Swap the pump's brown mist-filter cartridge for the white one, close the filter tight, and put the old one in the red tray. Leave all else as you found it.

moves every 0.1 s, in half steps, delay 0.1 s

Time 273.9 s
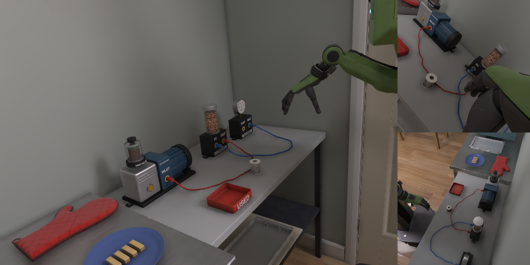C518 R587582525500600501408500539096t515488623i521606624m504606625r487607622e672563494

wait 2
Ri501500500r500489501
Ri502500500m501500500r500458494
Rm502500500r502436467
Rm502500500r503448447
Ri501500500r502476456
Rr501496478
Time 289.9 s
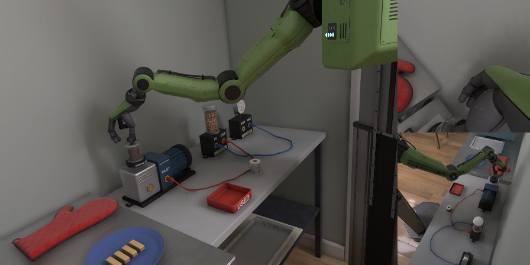C518 R426579498499600499405499532045t525518624i524578625m506578625r490540566e521547503

R488502539504502500500
R470502529t491501500
R461500508500498500500t493507500
R459500484496496500500t496511500
R469500467494496501500t501513500
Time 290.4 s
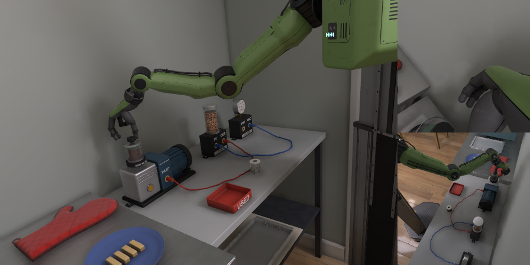C518 R422579505500600501406500533058t509505624i524578625m506578625r490540566e518543505

R490498458494496501500t508512501
R512500456t514507501
R532502463t515499502
R545504486t513490502
R545504514504502500500t506487502
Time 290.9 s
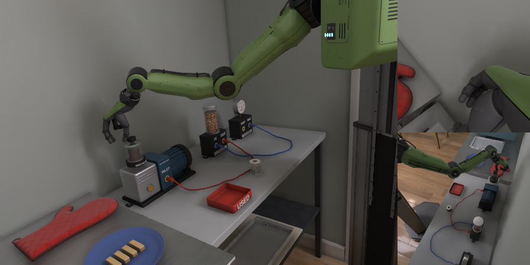C518 R422579496500600498405500531036t518527623i524578625m506578625r490540566e517543501

R529500534505504501500t501488501
R508502542506504499500t496490500
R488502539t494495500
R469500530t493501500
R459500509t492508500
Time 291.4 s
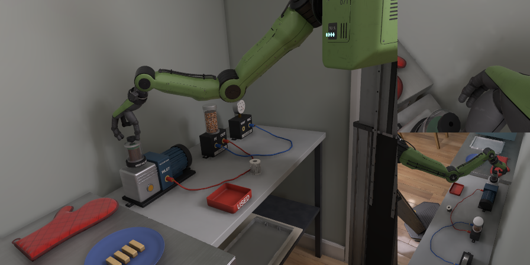C518 R426579504500600502406500534060t521503624i524578625m506578625r490540566e521547506

R459500489496496500500t495514500
R468500468494496501500t501516500
R486498455494498501500t508516501
R510500453496498500500t513509501
R534502462498500501500t514500502
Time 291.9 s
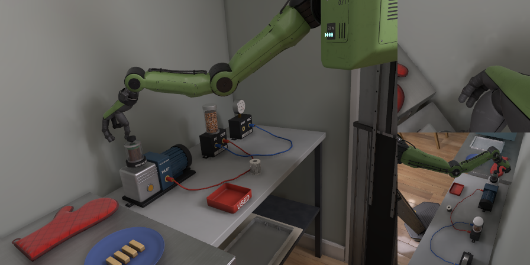C518 R419579500500600498405501531038t508525623i524578625m506578625r490540566e515540502

R544504489t510492502
R542502517504504500500t504490501
R532498523t500491501
R525500511t495491500
R517500502502500499500t493494500
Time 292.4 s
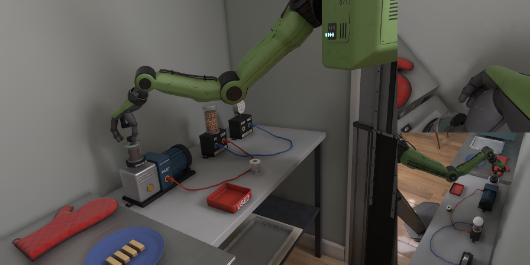C518 R428579499500600500406500533047t523517625i524578625m506578625r490540566e522548504

Rt494498500
Rt496501500
R497500495t497502500
R498500497
R493500508501500502500
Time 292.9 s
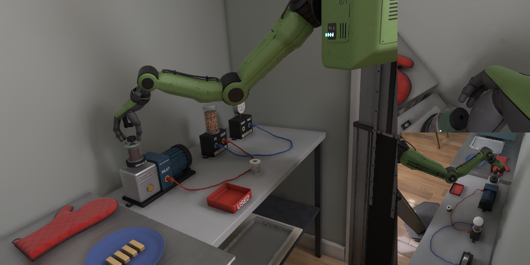C518 R430579499500600500405500533049t516514624i524578625m506578625r490540566e523549505

R485500530503502501500
R473500537504502500500
R463498528
R458498508498498501500t500506500
R460500486496498500500t502508500
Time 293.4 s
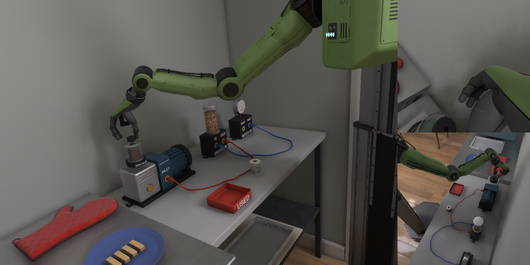C518 R424579505500600502406500533054t512509624i524578625m506578625r490540566e520545506

R472500468494498501500t505508500
R494500457494498501500t509506500
R517500461t510500500
R535502473t506495501
R541502495t502494501
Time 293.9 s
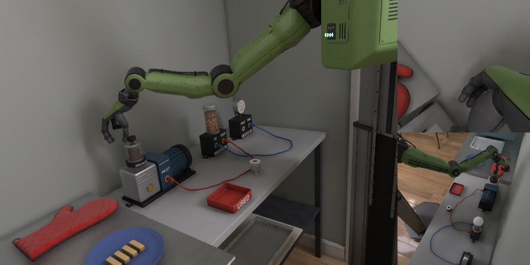C518 R421579497500600498405501531042t519522624i524578625m506578625r490540566e516541501

R537500513503502501500t499495501
R523500528504502500500t496496500
R505500536506502499500t495499500
R486500536504502500500t494502500
R467500526t496504500
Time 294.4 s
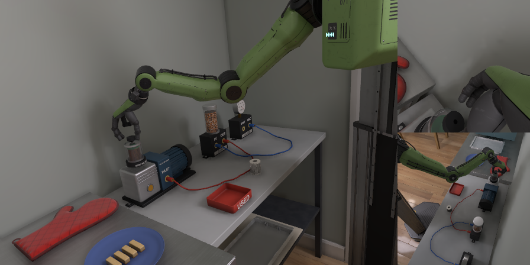C518 R427579503500600502406499533053t516511625i524578625m506578625r490540566e522548505

R460500507498500501500t499506500
R462500485496498500500
R475500468496496500500t504504500
R494500457496496500500t507501500
R515502462496498500500t507496500
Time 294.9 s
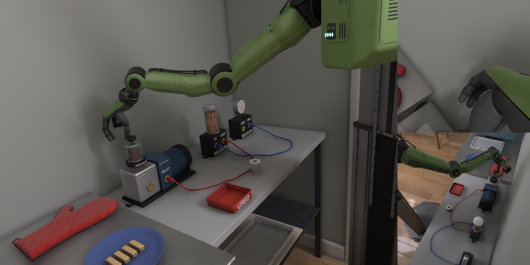C518 R419579501500600499405500531041t511522624i524578625m506578625r490540566e516540502

R533502474t505492501
R543502494502502499500t501491501
R538500515504502500500t498493500
R530500520504502500500t496496500
R522500506t496499500
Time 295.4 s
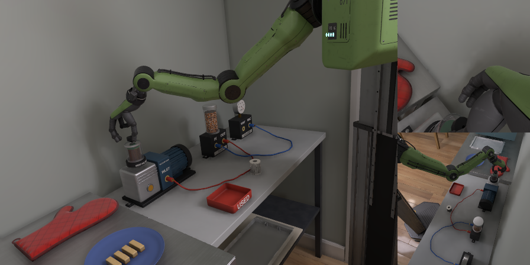C518 R427578499500600500405500532051t519512624i524578625m506578625r490540566e521547503

R516500496t497501500
R512500493t498502500
R509500495500502500500t499503500
hold
R500500500500500500500
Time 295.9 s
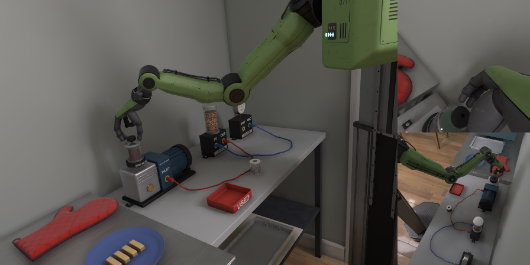C518 R431578498500600500406500533049t515514624i524578625m506578625r490540566e524550505

R499500498
hold
hold
Rt500504500i500496500m500496500
Rt500512500i500488500m500488500
Ri500488500
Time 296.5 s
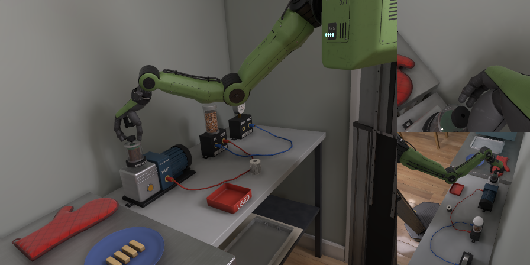C518 R431578498500600500406500533047t515516624i524577625m506578625r490540566e524550505

Rt500511500i500490500m500489500
Rt500504500m500495500
Rt501505499i499497499m500498499
Rt502517495i498492498m500494497r500500498
Rt503528490i498487496m499489495r500500497
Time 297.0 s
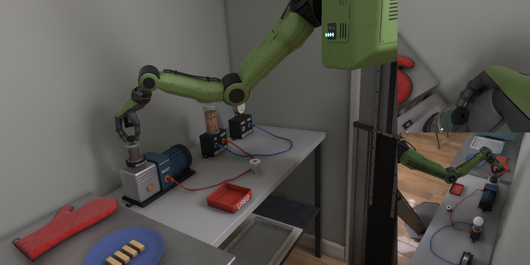C518 R431578498500600500405500533026t515525625i524566626m506566626r490540566e524550505

Rt503529489i498486495m499487494
R500494500t503530488i498483494m499485494r500500497
R498490501t502529489r500500497
hold
Rr500501497
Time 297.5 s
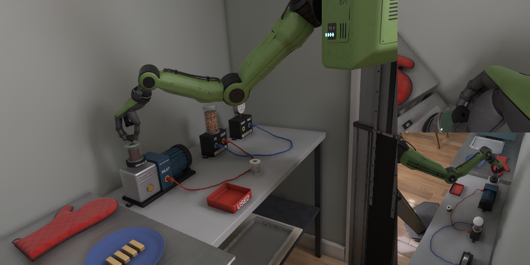C518 R431578498500600500406500533023t516528624i524565625m505565625r490540561e524550505

R500498500
hold
R500496500t502528490i497485495m500487495r500501498
R500484500500502500500
R502472496t502527490r500501498
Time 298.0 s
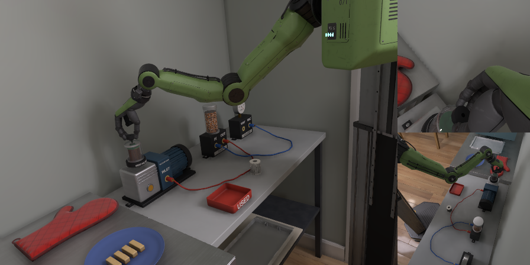C518 R431577498500600500406500533023t515527624i524565625m505565625r490541558e524550505

R515470478500496500500t502526491i498485496r500501499
R531480457500490500500r500501499
R546502435500482500500
R555524423500474500500t501525491i498486495m500488495
R554552421500472500500t501523492i498487496m500489496
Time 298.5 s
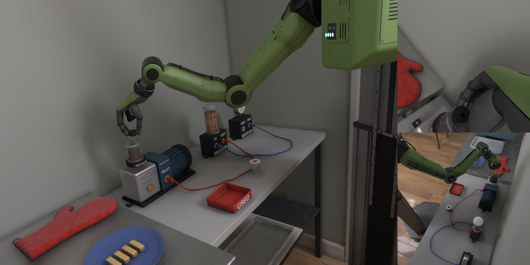C518 R436572490500600500404500526023t515527624i524565626m506565625r490543556e526553502

R549576428499472498500t501522493i498488496
R545592437499474498500t502522493m500490496
R537598444500474500500
R532604452500476500500
R531610457500480500500m500489496
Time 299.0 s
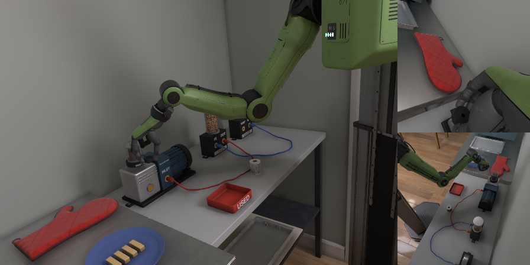C518 R449592472500600500400500501023t514527624i524565625m506566625r490543556e540565495

R526612464500484500500t502524492i497487496m500488496
R518610471500486500500t503525492
R512598481500490500500
R507582489498494501500m500488495
R502562496t502524492
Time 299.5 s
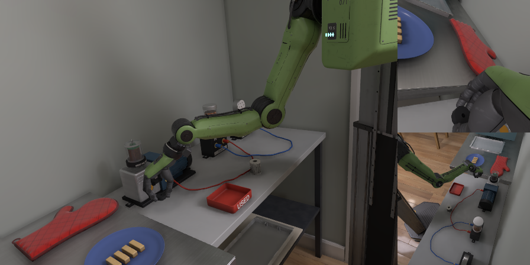C518 R455621463500600500401500486023t515527624i523565626m506566625r490543556e548569490

R500546500
R500534500
R500524500500498500500
R500512500
hold
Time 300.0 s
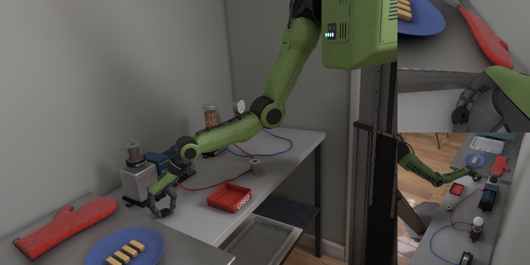C518 R455634463500600500401500485023t515527624i523565626m507565625r490543556e547569489

hold
Rt502518495i499490497m499492497
Rt500506499i500497499m500497499
R500500500t500499500i500501500m500501500
R500498500t500498500i499502500m501502500
